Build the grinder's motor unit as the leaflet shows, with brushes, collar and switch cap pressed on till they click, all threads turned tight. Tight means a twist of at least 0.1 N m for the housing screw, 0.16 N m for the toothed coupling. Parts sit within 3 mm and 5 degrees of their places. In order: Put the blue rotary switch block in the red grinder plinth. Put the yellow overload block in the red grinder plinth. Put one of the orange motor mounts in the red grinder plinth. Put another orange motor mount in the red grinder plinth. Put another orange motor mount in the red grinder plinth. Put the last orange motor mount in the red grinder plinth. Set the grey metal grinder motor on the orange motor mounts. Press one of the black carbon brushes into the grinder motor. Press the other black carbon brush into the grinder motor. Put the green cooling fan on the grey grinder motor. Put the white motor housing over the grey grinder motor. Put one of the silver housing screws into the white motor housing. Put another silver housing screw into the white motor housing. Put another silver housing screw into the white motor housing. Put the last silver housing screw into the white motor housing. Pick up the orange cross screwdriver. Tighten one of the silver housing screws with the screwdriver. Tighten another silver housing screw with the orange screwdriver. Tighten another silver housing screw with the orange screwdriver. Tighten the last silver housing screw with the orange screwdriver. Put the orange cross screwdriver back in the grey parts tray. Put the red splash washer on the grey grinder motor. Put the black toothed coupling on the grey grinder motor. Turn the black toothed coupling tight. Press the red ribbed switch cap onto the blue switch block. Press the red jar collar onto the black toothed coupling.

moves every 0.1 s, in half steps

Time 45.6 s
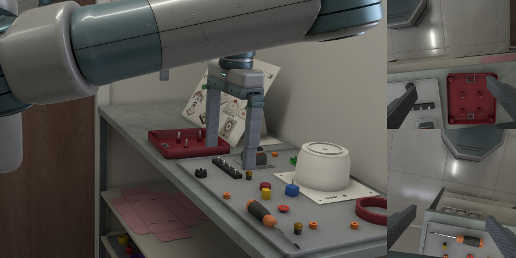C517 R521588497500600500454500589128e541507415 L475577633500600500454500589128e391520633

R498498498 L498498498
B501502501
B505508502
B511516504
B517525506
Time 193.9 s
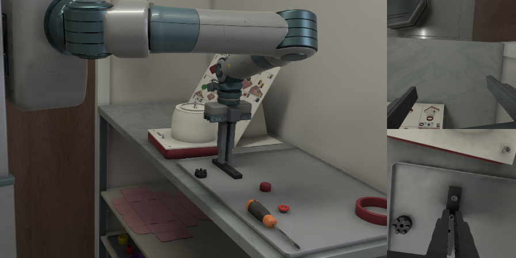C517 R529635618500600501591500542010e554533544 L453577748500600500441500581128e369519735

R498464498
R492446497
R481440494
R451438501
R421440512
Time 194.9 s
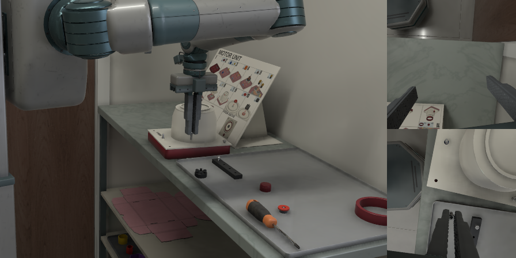C517 R502617630501600500590499543010e550523562 L453577748500600500441500581128e369518735

R385490597500496502500e443504642
R390496602e436512639
R393500606e428514635
R400506612502498500500
R407510617
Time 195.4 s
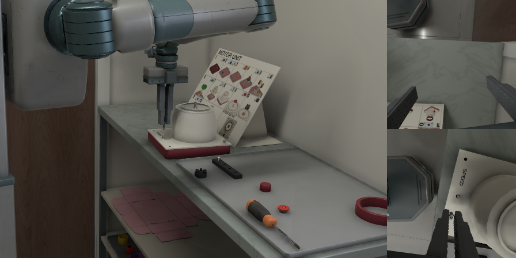C517 R481617651500600499590500544010e538524590 L453577748500600500441500581128e369518735

R425518620502498500500
R446524616502498500500
R478528598
R505528574502498500500
R514518545
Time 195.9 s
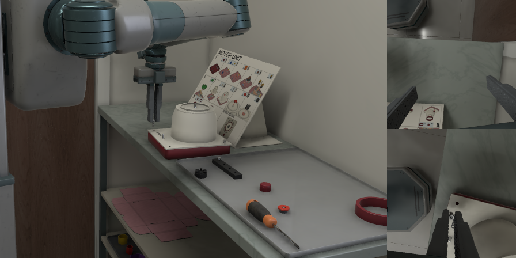C517 R474622672500600499589501545010e524530607 L453577748500600500441500581128e369518735

R512510521
hold
hold
hold
hold
R500498498
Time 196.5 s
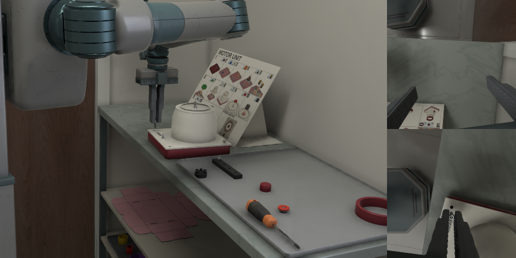C517 R475623674500600500589500546010e524532608 L453577748500600500441500581128e369518735

R498500502
R497502506502500498500
R495504507
R495506507503500496500
R495508505
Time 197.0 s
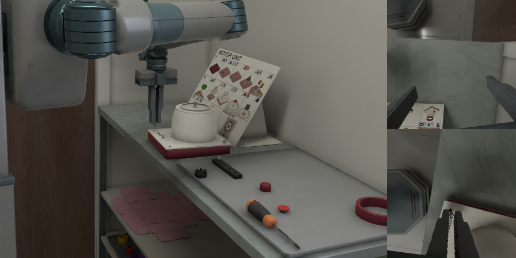C517 R475624675501600500589499546010e523532609 L453577748500600500441500581128e369518735

R496510501
R498512500
R498514498
R498514498
R499514496
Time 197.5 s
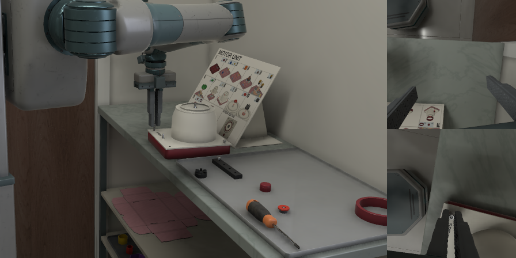C517 R474627676502600501589498546010e522534610 L453577748500600500441500581128e369518735

R498514498
R498498498
R500498498
hold
hold
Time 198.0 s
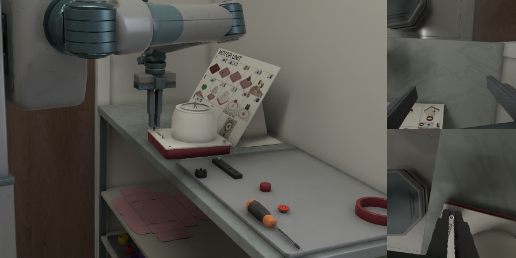C517 R474627676502600501589498546010e522534610 L453577748500600500441500581128e369518735

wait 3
R499500496500500500500
hold
R499504494
R499508494
R499514496
R500498498
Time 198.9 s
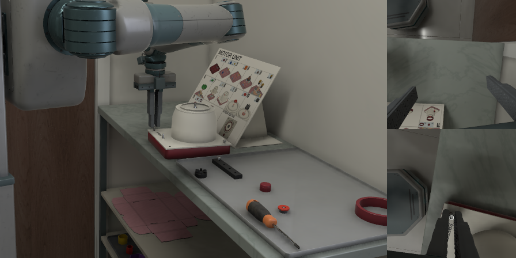C517 R474628675502600501589498546010e522534610 L452577748500600500441500581128e369518735

R500498498
hold
hold
hold
hold
R499482496500500500500
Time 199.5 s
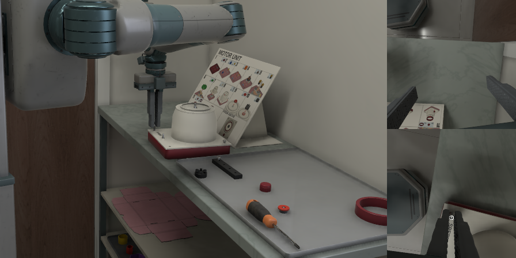C517 R474627675501600500589498546010e522534610 L453577748500600500441500581128e369518735

R499470496
R499460492500500502500
R500462488
R503480486500498502500
R505498485
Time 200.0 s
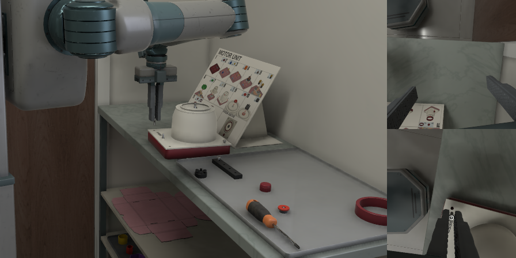C517 R475622674501600500589499546010e523531608 L453577748500600500441500581128e369518735

R504508489
R501506492500500502500
hold
hold
hold
R498500498498500500500
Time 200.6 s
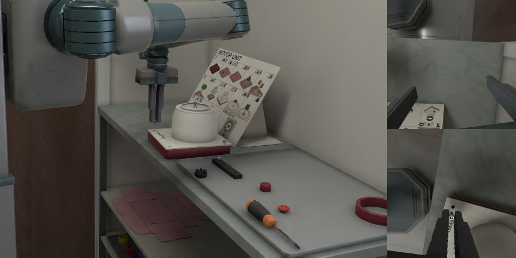C517 R475623673500600500589500546010e524532608 L453577748500600500441500581128e369518735

R498502502
R495504505496500501500
R495506507494500501500
R495506507494500501500
R495508505
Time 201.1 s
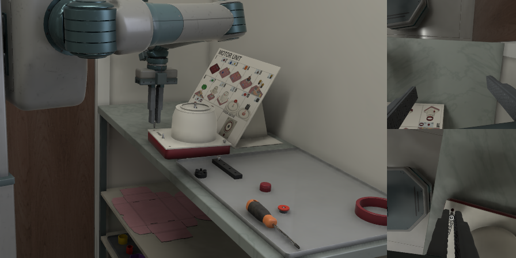C517 R474624675499600496589502546010e522533610 L453577748500600500441500581128e369518735

R498512502
R500514498
R500514498
R501514496
R498514498
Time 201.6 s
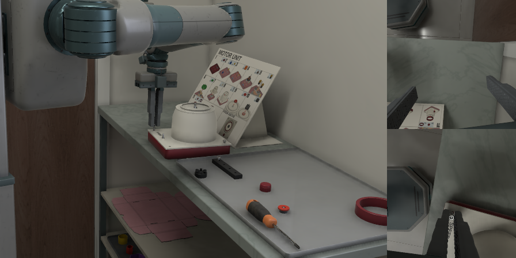C517 R474627675499600496589503546010e521535611 L453577748500600500441500581128e369518735

R498514498
R498514498
R500512498
R501510496
R501504496500500500509
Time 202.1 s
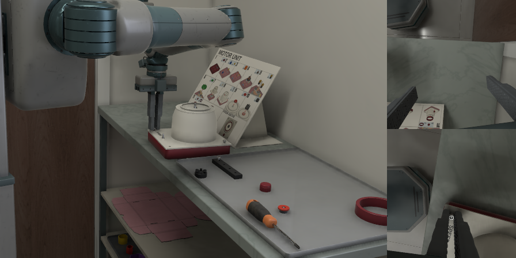C517 R474630675499600496589503546011e521537611 L453577748500600500441500581128e369518735

hold
R498498498
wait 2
R500476498
R501448496
R505410493502500500500
